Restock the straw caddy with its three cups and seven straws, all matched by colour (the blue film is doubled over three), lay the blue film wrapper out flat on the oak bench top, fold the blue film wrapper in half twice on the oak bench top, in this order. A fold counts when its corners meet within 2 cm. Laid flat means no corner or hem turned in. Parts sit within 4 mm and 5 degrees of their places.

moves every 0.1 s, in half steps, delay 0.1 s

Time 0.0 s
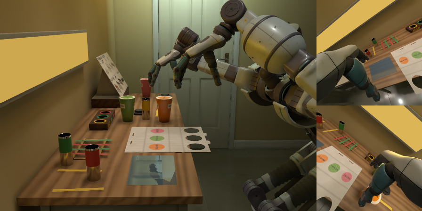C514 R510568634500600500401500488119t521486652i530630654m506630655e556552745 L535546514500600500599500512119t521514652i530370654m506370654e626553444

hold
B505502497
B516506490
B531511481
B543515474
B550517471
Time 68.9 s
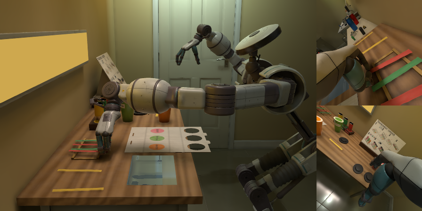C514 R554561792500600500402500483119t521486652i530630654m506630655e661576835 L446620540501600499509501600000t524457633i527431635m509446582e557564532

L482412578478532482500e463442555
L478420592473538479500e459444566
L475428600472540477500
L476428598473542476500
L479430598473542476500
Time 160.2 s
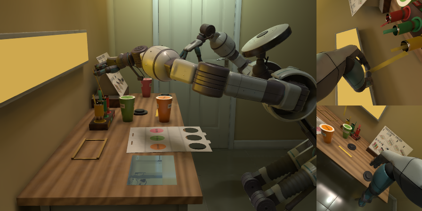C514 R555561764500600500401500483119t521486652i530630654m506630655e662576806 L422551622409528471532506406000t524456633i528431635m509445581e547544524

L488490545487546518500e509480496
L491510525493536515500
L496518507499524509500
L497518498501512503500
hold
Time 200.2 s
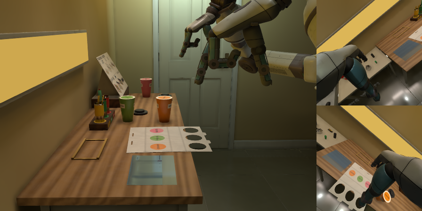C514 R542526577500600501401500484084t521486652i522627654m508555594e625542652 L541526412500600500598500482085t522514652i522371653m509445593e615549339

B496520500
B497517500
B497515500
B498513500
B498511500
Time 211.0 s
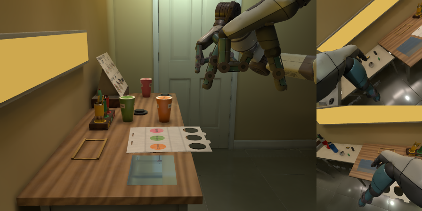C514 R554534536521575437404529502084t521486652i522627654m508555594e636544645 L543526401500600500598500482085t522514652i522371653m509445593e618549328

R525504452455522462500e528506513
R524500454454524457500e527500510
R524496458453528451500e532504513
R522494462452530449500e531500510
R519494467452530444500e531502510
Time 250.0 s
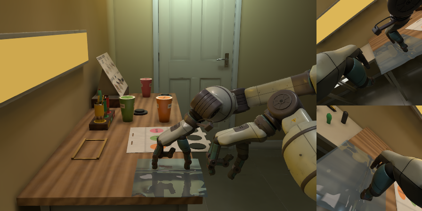C514 R512616503497600509400497502057t522506654i521613655m508554593e592583602 L546602455479598506598521500020t521470654i523414655m509446593e615609355

R572486555478496517500t500508500i500489500 L490530534518506504500
R579498562477496518500t500509500i500489500 L489532536520504506500
R579500562477496518500t500508500i500489500e616496606 L488530535520504506500
R576502555477494518500t500508500i501489500e620484602 L489528529518504504500
R570500551478494517500t500508500i501489500 L491522522516504505500
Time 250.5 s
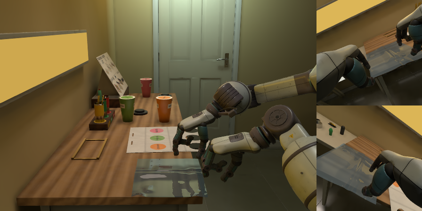C514 R530612517481598490402481500037t522518654i521596655m508554593e620583628 L543609465476594523597525500020t521470654i523414655m509446593e622617356

R554500538484496511500t500509500i501495500 L494518517511502505500
R533500523491498506500t500504500 L494512513508502503500e510506499
R514502509t501511498i502487498m500500498 L496508507
R503504502498500499500t500500499i500498500m500501500
Rt500502500i500499500
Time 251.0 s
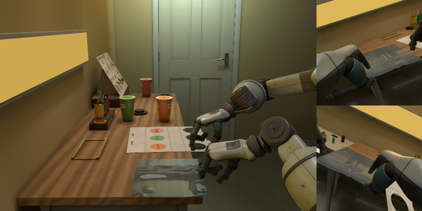C514 R540612523473594480404473500018t522530653i523583654m509554592e634580637 L541612469474592531596527500020t521470654i523414655m509446593e625619357

Rm500500501
hold
Ri499501500
R500504500500500504500 L500504500500500504500
R504510500499500513500 L504510500500500512500
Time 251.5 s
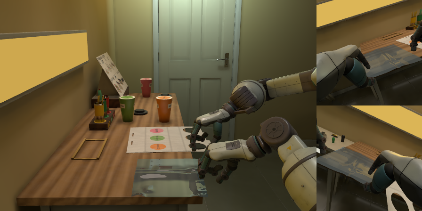C514 R540612523473594479404473500020t522529653i523586655m509554593e635580638 L541612469474592531596527500020t521470654i523414655m509446593e625619356

R509518501500500523500 L511520502501500524500
R516528501501500536500 L516530501501500536500
R519536500500500545500 L519536500500500545500
R517538499499500547500e560546502 L516538501499500547500e600540494
R510538499499500547500e553548495 L511538502499500547500e598540502
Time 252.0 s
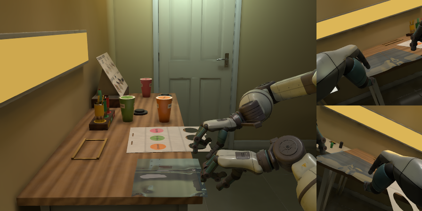C514 R542618523448583479416446500020t522529653i522586655m509554593e647589639 L543619469449580531585553500020t521470654i523414655m509446593e645628354

R500538500499500547500e547554489 L501538503501500548500e595544515
R489534498499498539500 L492534502499500539500
R478520498500498526500 L480520502500500526500
R472504499500500514500 L471506501500500514500
R474494500 L474494500
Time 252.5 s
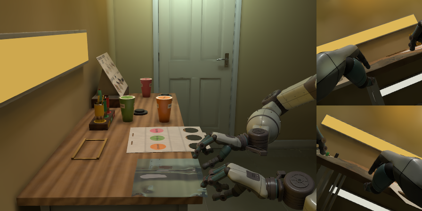C514 R539624523424561479437422499020t522529653i522586655m509554593e653600635 L540625469426560531563578500020t521470654i523414655m509446593e659636358

R484492499 L484490499
R494494501 L494494499
hold
hold
hold
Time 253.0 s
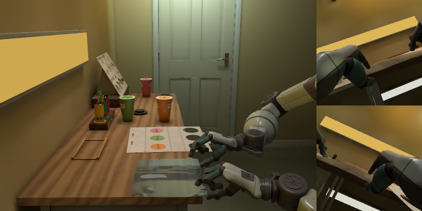C514 R536623523423560479438421500020t522529653i522586655m509554593e652600635 L537623469425559531562579500020t521470654i523414655m509446593e657636358

R500496500t499504500i500497500 L500496500t500496500i500504500
R500492500t499506500i500496500 L500492500t500494500i501506500
R498490499i501496500 L498488499
R498490499t500505500i500496500 L498488499t500495500i501506500
R500488500t500505500i500496500 L500490500t500495500i500506500
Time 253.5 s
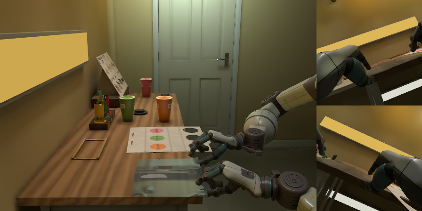C514 R536621523423560479438421500012t521535653i523582655m509554593e652599635 L537621469425559531562579500011t522464654i524420655m509446593e656635358

R500488500t500505500i500496500 L500490500t500495500i500506500
R500488500t500505500i500495500 L500490500t500495500i501506500
R500490500t500505500i500496500 L499490502t500495500i501506500
Rt500505500i501495500 Lt500495500i501506500
Rt500505500i501495500 L500498500t499495500i500506500
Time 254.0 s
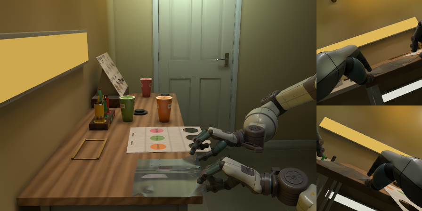C514 R536618523423560479438421500002t521543654i524576655m509554593e652598636 L537619469425559531562579500000t522457654i524429655m509446593e655635358

Rt500505500i501495500 Lt499494500i500506500e494494494
Rt500505500i500495500 Lt500494500
Rt500505500i500495500
Rt500504499i500495500 Lt501495498i501506498m500500499
Rt500505500i501495500 Lt501491497i502511497m500500496
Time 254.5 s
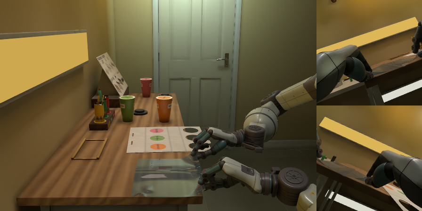C514 R536618523423560479438421500000t522549654i524569655m509554593e652598636 L537619469425559531562579500000t521452654i525433656m509446593e654634357

Rt500506499i501494499 Lt501489496i502513496
Ri501493499 Lm500500496
Rt500504499i501495499 Lm500500496
Rt500508497i501492497m500500498 Lm500500496
Rt501513496i502488496m500499496 Lm500500496
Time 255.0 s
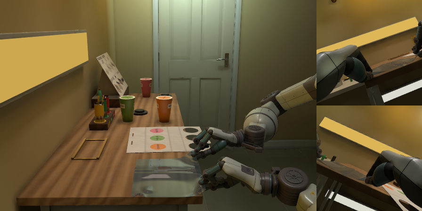C514 R536618523423560479438421500000t522550654i525567656m509554593e652598636 L537619469425559531562579500000t521452654i525435655m509446586e654634357

Rt501513496i502487496 Lm500500496
Rm500500496 Lm500500496
Rm500500496 Lm500500496
Rt502514496m500500496
Rm500500496 Lm500499497
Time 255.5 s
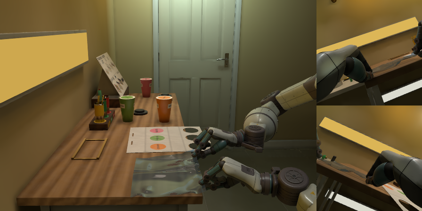C514 R536618523423561479438421500000t519550654i525564655m509554586e652599636 L537619469425559531562579500000t521452654i525435655m509446580e654634357

Rm500500496
Rm500500496 Lm500499499
Ri502489496m500500496
Rm500501497
hold
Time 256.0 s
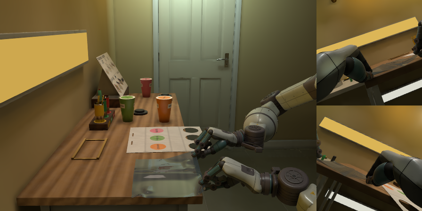C514 R536618523423560479438421500000t519551654i526565655m509554580e652598636 L537619469425559531562579500000t521452654i525435655m509444579e654634357

Rm500502499
R497492501498502496500e490492501 L497492501502498497500
R493476500495506492500e481490500 L493476500505496492500
R487452499491510485500e467488496 L486452500511492483500
R481428497484516476500e450486490 L478428501514488474500
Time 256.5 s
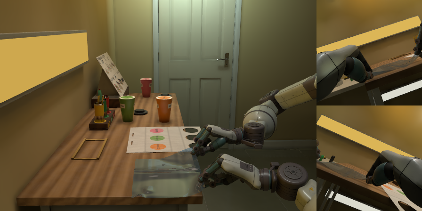C514 R535613523426564480434425505000t519551654i526565655m509556579e648597636 L535614469428562531567574506000t521452654i525435655m509444579e649634359

R469420497484518469500e431482482 L468418501514486466500
R456428498487518464500e419478475 L456426503512486462500
R446438499489516460500e410474467 L445440501509488459500
R438446501491512459500e407470463 L438446501508488458500
R432458500494510456500e407470460 L432454500506490457500
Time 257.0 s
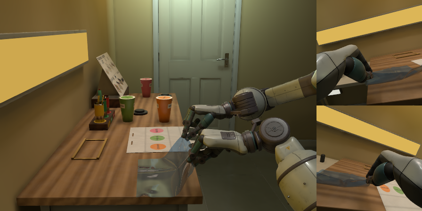C514 R523596523448583480415452524000t519551654i526565655m509556579e626591629 L524596469449580531586546522000t521452654i525435655m509444579e620627371

R426466501497508456500e406468450 L426462501504492455500
R423476499497506456500e411468446 L422474500502494456500
R420488499497504456500e416470445 L420486499500496455500
R422500500499502457500e421472441 L420500499500498455500
R423512502501500458500e428474438 L423512499501498458500
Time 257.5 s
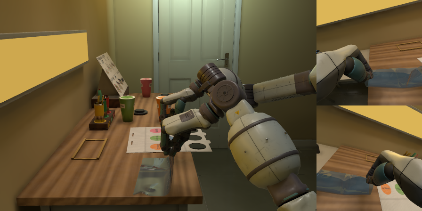C514 R504592523485597479405491529000t519552654i526566655m509556579e603583615 L505592470486594531596506526000t521452654i525435655m509444579e594613387

R426522501501500458500 L425522500501498458500
R429530500501502458500 L429530500499500457500
R433538501501502458500 L434540499498500458500
R439546499501500458500 L437546498499498460500
R452544501501500465500 L449544499499498464500
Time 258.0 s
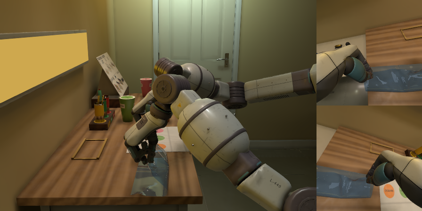C514 R487600523525594479409531529000t518552654i526566655m509556579e585577595 L488601470525592531590467527000t521452653i525435655m509444579e580599402

R467534500502500475500 L465534499500500474500
R480518502501502487500 L482520498499500487500
hold
hold
L502500501
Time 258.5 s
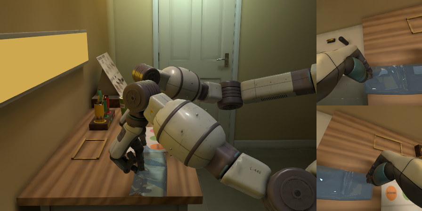C514 R483605523537590479414542530000t518552654i526566655m509556579e580575587 L483605470537588530585455527000t521452653i525435655m509444579e576594408

L499502502500500500500
hold
hold
hold
hold
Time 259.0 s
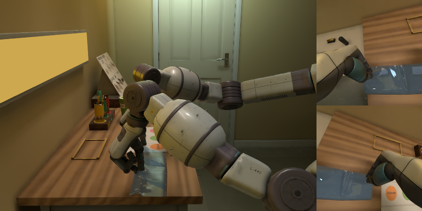C514 R483605523537591479414542530000t518552654i526566655m509556579e580575587 L483606470537588530585455527000t521452653i525435655m509444579e576594408

hold
R494516501500500493500 L493516500500500493500
R488532504500500486500 L486532503500502486500e487476506
R481546504500502481500 L478546505500502481500e480456502
R480552506499504478500 L473550502499502478500e477446507
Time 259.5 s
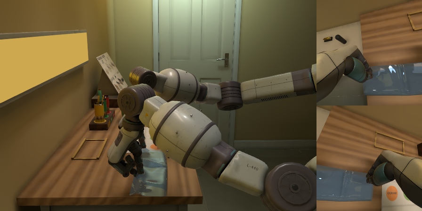C514 R481611524544587478418549530000t518552654i526566655m509556579e578575582 L481611471545584530581448526000t521452653i525435655m509444579e573589409

R485546502499504478500 L478546501500502481500e475448513
R491536504501502484500 L483536501500500486500e482460514
R494516501 L491516499500500493500e490476508
R499506502501500498500
L500498500
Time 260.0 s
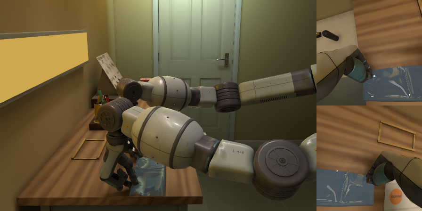C514 R479618525555581477426559531000t518552654i526566656m509556579e574574575 L478619471555578529575438525000t521452653i525435655m509444579e569580412

hold
hold
hold
hold
hold
R500496500t504511497i501488496 L500496500
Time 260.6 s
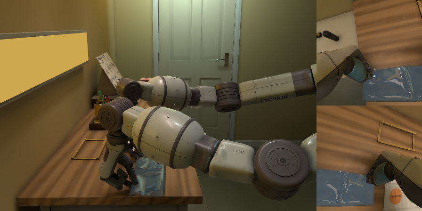C514 R479618525554581477426559532000t518552654i526566655m509556579e574574575 L478619471555579529575439525000t521452653i525435655m509444579e569580412

R498494499t504503498i500495498m500499504 L500494500t501496498i501504498m500501504e497490493
R498494499t503492499i498508500m500500507 L500494500t501505499i499493500m500500507
R501498503t504499500i500501500m500499512 L499498494t501498500i500498500m500503511
R499498516t504497500i500502500m500499510 L498498485t500501500i499494499m500501510
R499496532t501497500i500501499 L496496469i500496500m500500507
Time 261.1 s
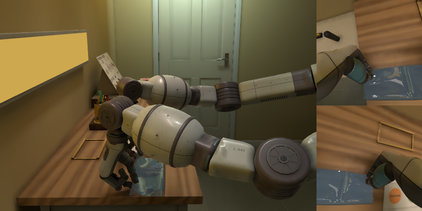C514 R479617526554581477426559531000t521549653i525569656m509554590e574574575 L477618470555579528575439525000t522453653i525432655m509447590e569579411

R497488546t500493500i499505499m500500503 L495490455t500505500i499494500
R499478551t500499500i500501500e507480530 L497480448t500502500i500498500
R502458542498492503500t500497500i500503500 L499458457503508502500t500504500i499496500
R506444525497482508500t500495500i499505500 L504444472506516506500t500506500i499494500
R513460499495470511500t500491500i499509500 L510458492508528510500t500510500i499490500
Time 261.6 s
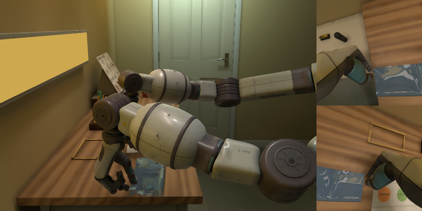C514 R479609537553582480422557526000t521543653i524573655m509554593e576570583 L477610459555579527578440519002t521458653i524425655m509446593e570576403

R518484483494462513500t500489500i498511500 L516484505510536511500t500509500i499491500
R518500476493458515500t500489500i498511500 L518500516511540512500
R518502476491458514500t500489500i498511500 L518500516513540513500
R520500475491458514500t500489500i499511500 L519498514513540513500e512514477
R522498476493458515500t500488500i499511500 L520498513513542513500
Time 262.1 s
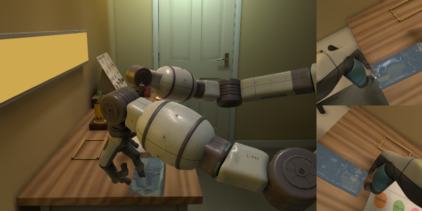C514 R484607531547588494412546491025t521527653i522590655m509555593e580574589 L482608462552584516585450484015t521467653i523416655m509446593e572580397

R521498478493458515500t500488500i499511500 L520496513513542513500
R519500477491458514500t500488500i499511500 L520500513513540513500
R519500477490458515500t500488500i500511500 L519500514513540513500
R521500478490460515500t500488500i500511500e515512521 L520498513513540513500
R521498478491460514500t500488500i500511500 L520496513513540513500
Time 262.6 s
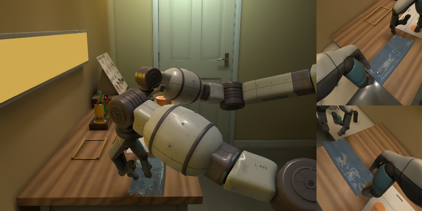C514 R489607526533594504417531454052t521509653i521607655m509555593e585578594 L487607465545589506577465447015t521467653i523416655m509446593e575585394

R521498478491458514500t500489500i500511500 L520498513511540512500
R521500478491458514500t500489500i500511500 L520498513511540512500
R520500479491458514500t501489500i501510500 L520498513513540513500
R520500479491458514500t501489499i501510498 L520500513513540513500
R521500478493460515500t501492498i501507498 L520500513511540512500
